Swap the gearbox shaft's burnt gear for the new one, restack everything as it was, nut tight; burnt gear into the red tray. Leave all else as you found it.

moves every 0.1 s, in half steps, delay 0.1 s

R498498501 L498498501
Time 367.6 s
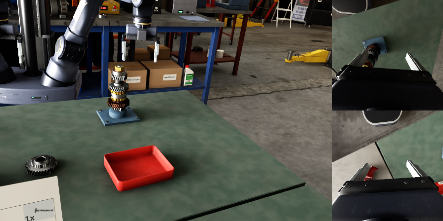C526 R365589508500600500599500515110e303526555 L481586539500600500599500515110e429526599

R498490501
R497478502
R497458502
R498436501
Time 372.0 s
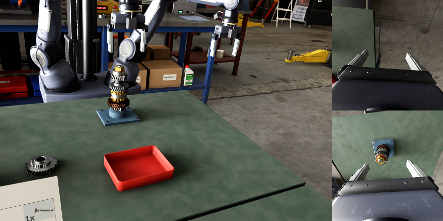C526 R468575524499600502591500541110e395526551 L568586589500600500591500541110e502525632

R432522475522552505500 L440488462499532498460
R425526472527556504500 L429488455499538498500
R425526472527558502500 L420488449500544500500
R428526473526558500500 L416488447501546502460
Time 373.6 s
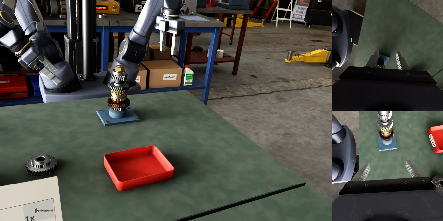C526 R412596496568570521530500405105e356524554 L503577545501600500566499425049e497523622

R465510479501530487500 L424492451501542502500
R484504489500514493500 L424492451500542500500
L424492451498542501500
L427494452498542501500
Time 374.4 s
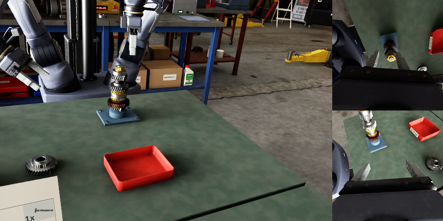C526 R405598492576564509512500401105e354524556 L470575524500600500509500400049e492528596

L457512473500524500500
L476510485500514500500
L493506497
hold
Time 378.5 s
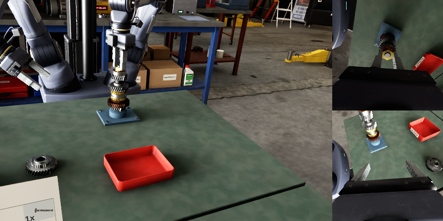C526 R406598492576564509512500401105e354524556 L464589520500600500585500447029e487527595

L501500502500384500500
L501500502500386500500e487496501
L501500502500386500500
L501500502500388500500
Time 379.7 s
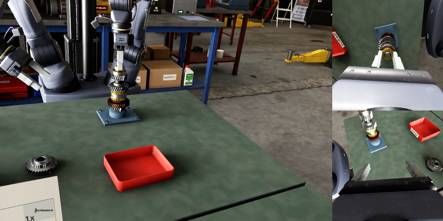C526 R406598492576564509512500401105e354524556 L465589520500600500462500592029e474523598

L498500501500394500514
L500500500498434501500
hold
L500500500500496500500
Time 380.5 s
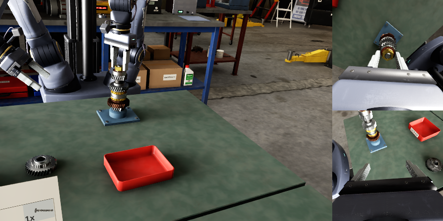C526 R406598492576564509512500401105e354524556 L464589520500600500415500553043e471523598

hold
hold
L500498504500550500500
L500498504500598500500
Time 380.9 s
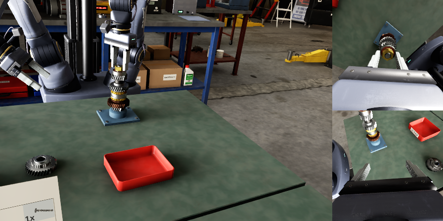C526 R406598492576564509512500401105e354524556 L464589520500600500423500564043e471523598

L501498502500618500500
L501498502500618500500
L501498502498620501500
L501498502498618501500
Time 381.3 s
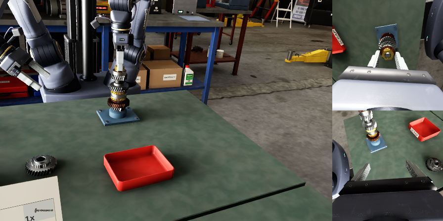C526 R406598492576564509512500401105e354524556 L464589520500600500488500599043e475523597

L502498503500618500500
L500500504500618500500
L499500503500616500500
L501498502500620500500
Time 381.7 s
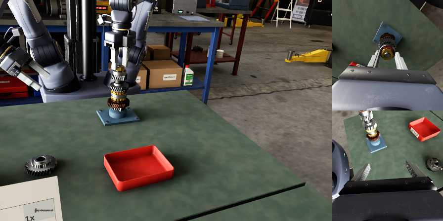C526 R406598492576564509512500401105e354524556 L464589520500600500575500566043e481525597

L501498502500620500500
L499498503500620500500
L499498503499620498500
L501498502499620498500
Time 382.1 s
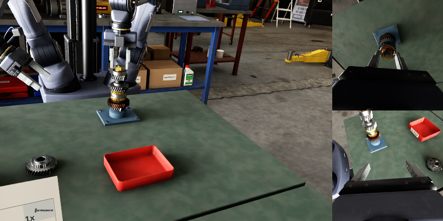C526 R406598492576564509512500401105e354524556 L464589520500600500599500484043e486526596

L502500503500620500500
L501500502500620500500
L499500503500620500500
L499498503500616500500e524514489
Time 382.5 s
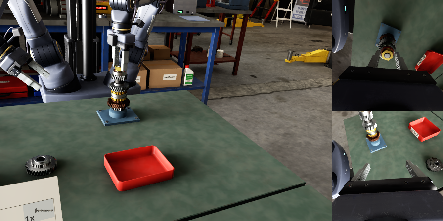C526 R406598492576564509512500401105e354524556 L464589520500600500551500414043e490528594

L501498502500618500500
L501498502499616498500
L500498504499618498500
L500500504500618500500
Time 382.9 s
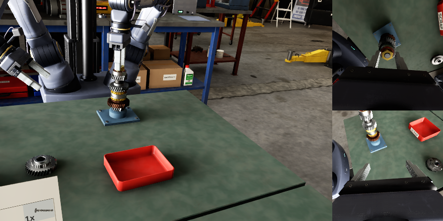C526 R406598492576564509512500401105e354524556 L465589520500600500467500406043e495531593

L501500502500618500500
L501498502500610500460
L499498503500570500460
L499500503500526500460
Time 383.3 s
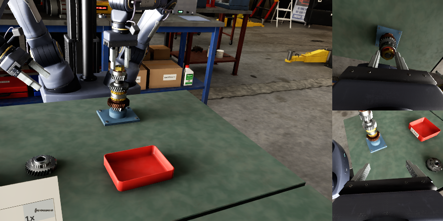C526 R406598492576564509512500401105e354524556 L465589520500600500412500452043e498534591

hold
L499498503500500500460
hold
hold
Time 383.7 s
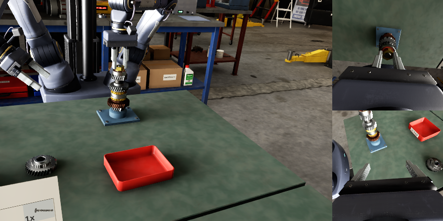C526 R406598492576564509512500401105e354524556 L464589520500600500411500454029e498534591

hold
L501498502500450500500
L501498502500402500500
L501498502500382500500
L501498502500384500500
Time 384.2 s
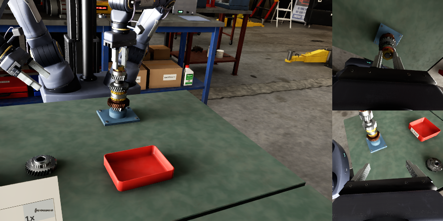C526 R406598492576564509512500401105e354524556 L464589520500600500449500414029e495532592

L501498502500380500500
L501498502500380500500
L501498502500380500500e484492505
L501498502500380500500
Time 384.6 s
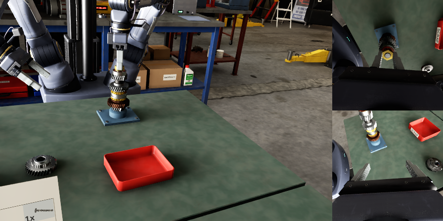C526 R406598492576564509512500401105e354524556 L464589520500600500534500406029e491529594

L501498502500382500500
L501498502500382500500
L501498502500380500500
L501498502500380500500
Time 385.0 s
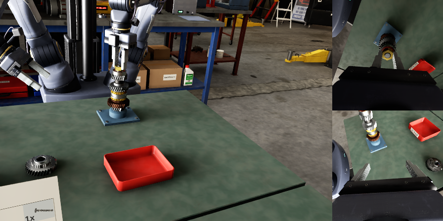C526 R406598492576564509512500401105e354524556 L464589520500600500594500465029e487527595

L501498502500380500500
L501498502500380500500
L501498502500382500500
L501498502500380500500
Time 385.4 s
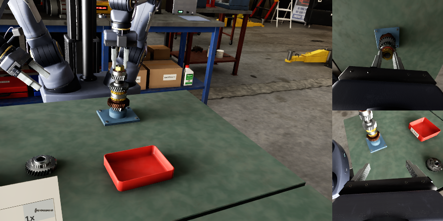C526 R406598492576564509512500401105e354524556 L464589520500600500587500549029e482525596

L501498502500380500500
L501498502500380500500
L501498502500382500500
L501498502500380500500
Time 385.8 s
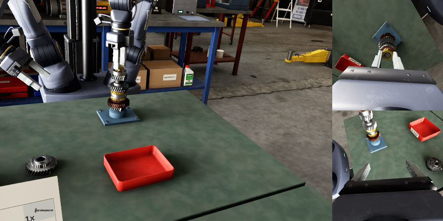C526 R406598492576564509512500401105e354524556 L464589520500600500517500598029e477524597

L501498502500382500500
L501498502500382500500
L501498502500380500500
L502498503500388500514
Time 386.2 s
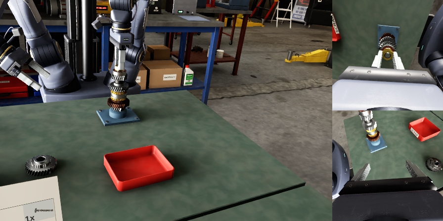C526 R406598492576564509512500401105e354524556 L464588520500600500446500584029e474523598

L502498503500428500500
hold
L501498502500496500500
hold
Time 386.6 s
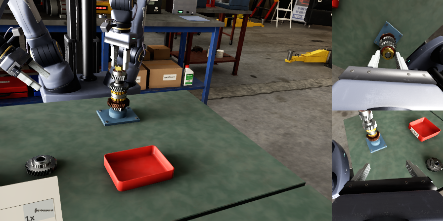C526 R406598492576564509512500401105e354524556 L465588520500600500415500553043e470523598

hold
hold
hold
L500500504500548500500
L500500504500598500500
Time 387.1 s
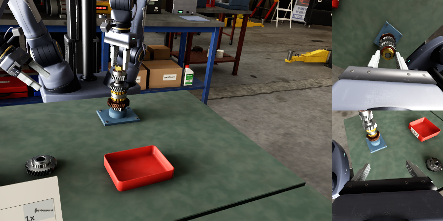C526 R406598492576564509512500401105e354524556 L464588520500600500417500556043e470523598

L502498503500618500500
L501498502500616500500
L501498502500618500500
L501498502500618500500
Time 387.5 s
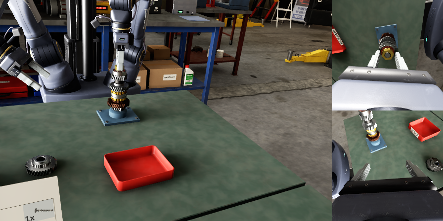C526 R406598492576564509512500401105e354524556 L464588520500600500499500600043e476524597

L501498502498618501500e531506497
L500498504498618501500
L500498504500618500500
L499500503502618499500
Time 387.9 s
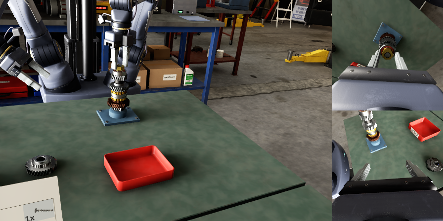C526 R406598492576564509512500401105e354524556 L464588520500600500577500564043e482525597

L501500502500616500500
L501500502500618500500
L501498502500618500500
L499498503500618500500
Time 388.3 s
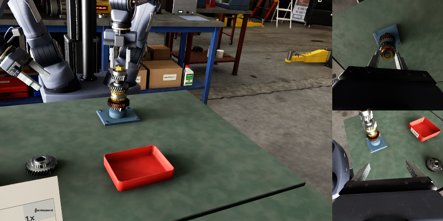C526 R406598492576564509512500401105e354524556 L464588520500600500600500494043e485526596

L500498504500618500500
L500500504500618500500
L501500502500616500500
L501500502500618500500
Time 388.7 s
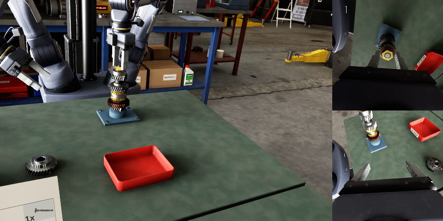C526 R406598492576564509512500401105e354524556 L465588520500600500552500414043e490529594

L501498502500620500500
L499498503500616500500
L499498503498618501500
L501500502498618501500
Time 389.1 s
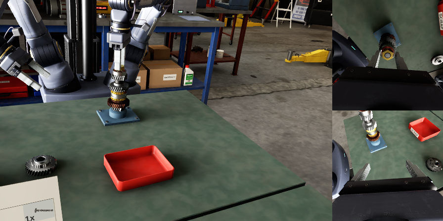C526 R406598492576564509512500401105e354524556 L464588520500600500467500406043e494531592

L501500502500618500500
L499498503500612500460
L499498503499572498460e516514492
L501500502499524498460
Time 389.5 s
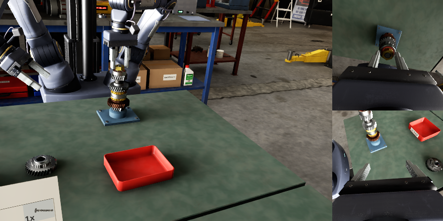C526 R406598492576564509512500401105e354524556 L464588520500600500412500452035e498534591

L501500502500504500465
hold
hold
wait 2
L501498502500450500500
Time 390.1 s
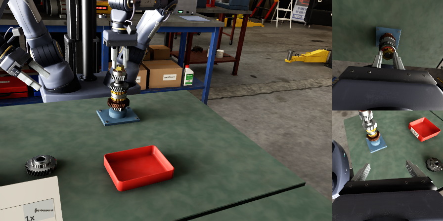C526 R406598492576564509512500401105e354524556 L464588520500600500411500454029e498534590

L501498502500402500500
L501498502500384500500
L501498502498380501500
L501498502498380501500
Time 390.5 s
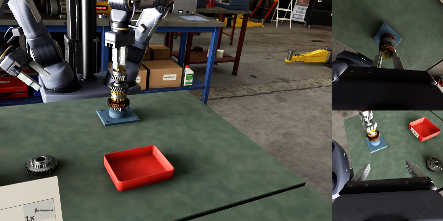C526 R406598492576564509512500401105e354524556 L464588520500600500469500405029e494531592

L501498502498380501500
L501498502498380501500
L501498502498382501500
L501498502498382501500
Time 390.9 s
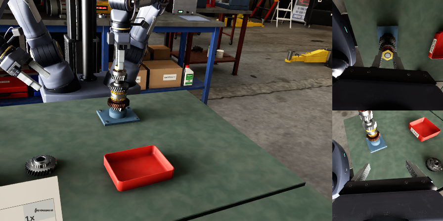C526 R406598492576564509512500401105e354524556 L464588520500600500554500416029e490529594

L501498502498382501500
L501498502500382500500
L501498502500382500500
L501498502497382499500
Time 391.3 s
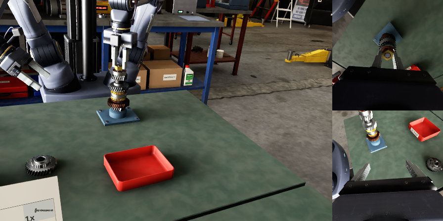C526 R406598492576564509512500401105e354524556 L464588520500600500599500486029e485527595

L501498502499382498500
L501498502500382500500
L501498502500382500500
L501498502500380500500
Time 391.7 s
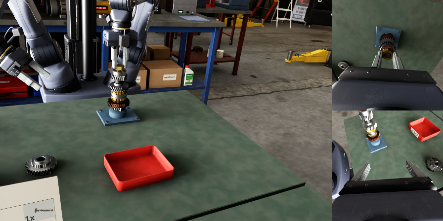C526 R406598492576564509512500401105e354524556 L464588520500600500574500567029e481525596

L501498502500382500500
L501498502500382500500
L501498502500380500500
L501498502500380500500
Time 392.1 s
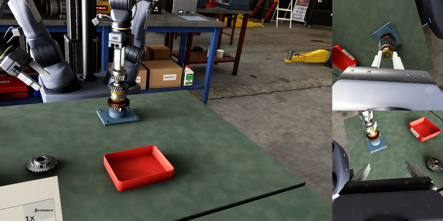C526 R406598492576564509512500401105e354524556 L464588520500600500496500600029e476524597

L501498502500382500500
L501498502500384500500e484496501
L501498502500392500514
L501498502500430500500
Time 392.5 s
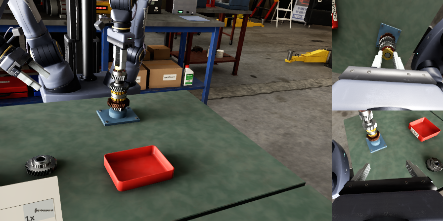C526 R406598492576564509512500401105e354524556 L464588520500600500423500563029e472523598

L501498502500472500500
hold
L500500504
hold
hold
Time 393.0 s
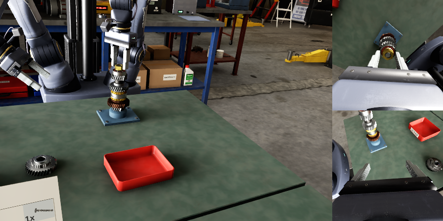C526 R406598492576564509512500401105e354524556 L465588520500600500415500553043e471523598

hold
L499498503500550500500
L499498503500598500500
L502500503500614500500
L501500502500618500500
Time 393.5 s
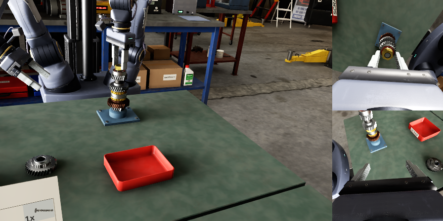C526 R406598492576564509512500401105e354524556 L464588520500600500438500579043e473523598

L501498502500620500500
L501498502500618500500
L500498504500616500500
L500498504500620500500
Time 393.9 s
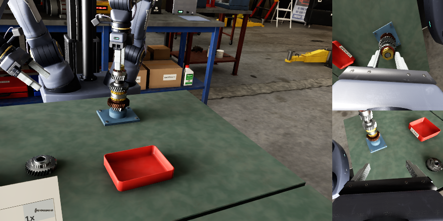C526 R406598492576564509512500401105e354524556 L464588520500600500520500598043e478524597

L501498502500620500500
L501500502500616500500
L501500502500618500500
L499498503500620500500
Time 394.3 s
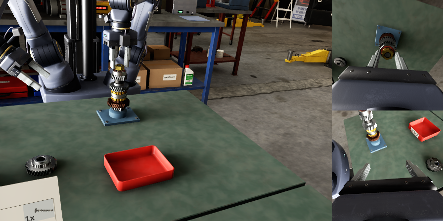C526 R406598492576564509512500401105e354524556 L464588520500600500593500537043e484526596

L499498503500618500500
L502498503500618500500
L502500503500620500500
L499500503500620500500
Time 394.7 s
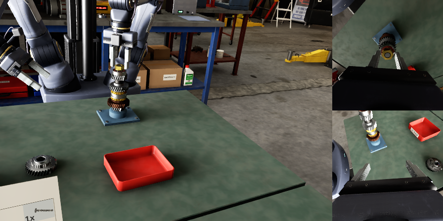C526 R406598492576564509512500401105e354524556 L465588520500600500588500453043e488527595

L499500503500620500500
L499498503500618500500
L501498502500620500500
L501498502500618500500
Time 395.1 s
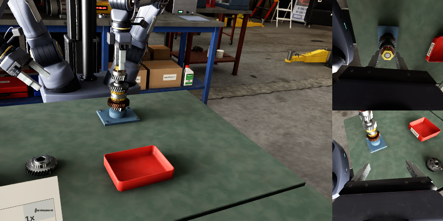C526 R406598492576564509512500401105e354524556 L464588520500600500521500402043e492529593

L501500502500620500500e526518488
L499500503500620500500
L499500503500618500500
L499498503500610500460
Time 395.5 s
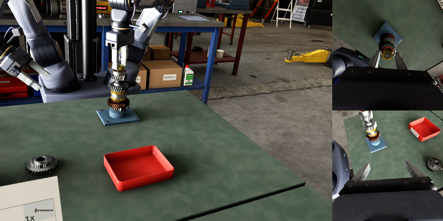C526 R406598492576564509512500401105e354524556 L464588520500600500438500421043e497533591

L501498502498572501460
L502498503498528501460
hold
L499498503500500500461
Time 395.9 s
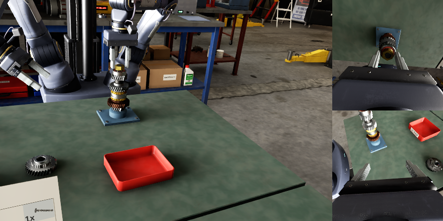C526 R406598492576564509512500401105e354524556 L465588520500600500411500454032e499534591

hold
hold
hold
L501500502502450499500
L501500502502402499500
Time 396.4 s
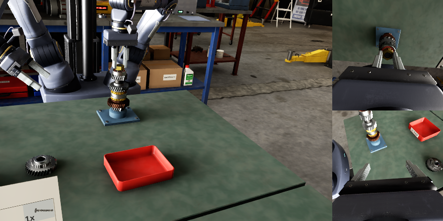C526 R406598492576564509512500401105e354524556 L464588520500600500411499454029e499534591

L501500502500384500500
L501500502500384500500
L501500502500382500500
L501500502500380500500
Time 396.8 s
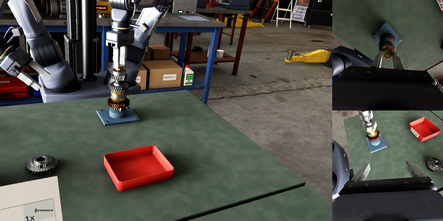C526 R406598492576564509512500401105e354524556 L464588520500600499480499402029e493530593

L501500502500384500500
L501500502500380500500
L501500502500382500500
L501500502500380500500
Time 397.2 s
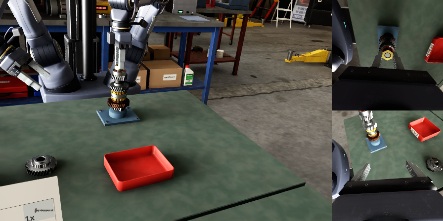C526 R406598492576564509512500401105e354524556 L464588520500600500562499422029e488528595

L501500502500382500500
L501500502500382500500
L501500502498380501500
L501500502498378501500
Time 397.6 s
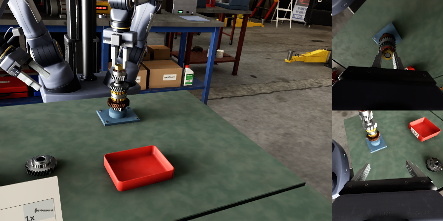C526 R406598492576564509512500401105e354524556 L464588520501600500600499496029e484526596

L501500502498380501500
L501500502498384501500
L501500502498382501500e488496503
L501500502498380501500
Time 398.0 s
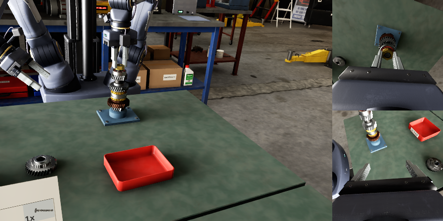C526 R406598492576564509512500401105e354524556 L464588520500600500566500575029e480525596

L501500502498382501500
L501500502498380501500
L501500502497382499500
L501500502499382498500
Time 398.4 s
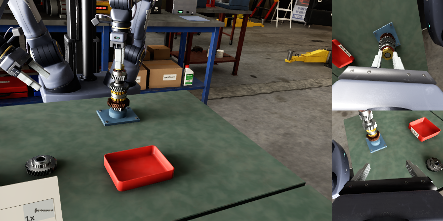C526 R406598492576564509512500401105e354524556 L464588520500600500485500599029e476523597

L502500503500382500500
L502500503499390498514
L502500503499430498500
hold
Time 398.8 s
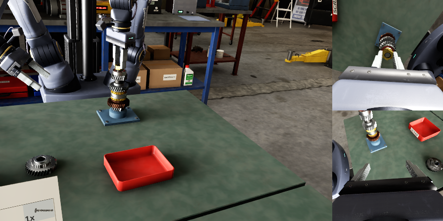C526 R406598492576564509512500401105e354524556 L464588520500600500418500558029e471523598

L501498502500496500500
hold
hold
hold
